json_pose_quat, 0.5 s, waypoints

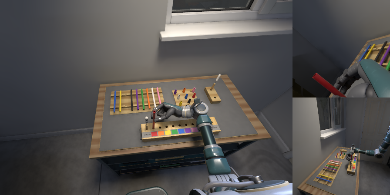R 424 -111 159, -44 89 -13, 90 44 0, 6, tips 15 36 125, 24 57 126, 6 57 126, -10 43 56, -22 41 51. Base. Head -10 52. Camera 126 -17 716, 60 -11 -79, -17 -98 0
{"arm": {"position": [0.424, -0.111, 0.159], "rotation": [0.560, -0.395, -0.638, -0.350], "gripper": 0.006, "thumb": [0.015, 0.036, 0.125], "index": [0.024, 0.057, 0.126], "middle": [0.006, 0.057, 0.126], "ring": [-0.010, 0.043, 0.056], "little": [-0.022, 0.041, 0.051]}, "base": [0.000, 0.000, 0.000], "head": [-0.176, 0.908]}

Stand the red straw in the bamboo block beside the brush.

{"arm": {"position": [0.422, -0.112, 0.130], "rotation": [0.556, -0.391, -0.642, -0.355], "gripper": 0.000, "thumb": [0.017, 0.050, 0.120], "index": [0.023, 0.051, 0.123], "middle": [0.006, 0.051, 0.123], "ring": [-0.011, 0.042, 0.056], "little": [-0.021, 0.041, 0.052]}}
